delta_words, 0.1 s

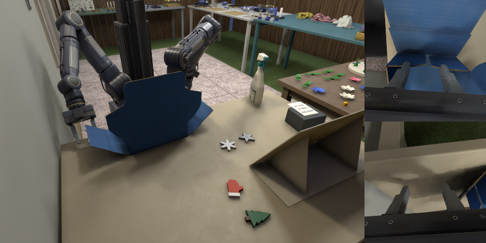R -380 526 687, 34 74 -58, 89 -6 45, 60. L -29 477 799, 0 100 -1, 45 -1 -89, 56. Base. Camera 1186, -1 55 83, 100 2 0

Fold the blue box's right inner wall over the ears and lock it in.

R right 29 up 33 away 9 tipaway 3 tipright 6 open 1 L right 2 down 11 tipaway 1 open 2 B500500500
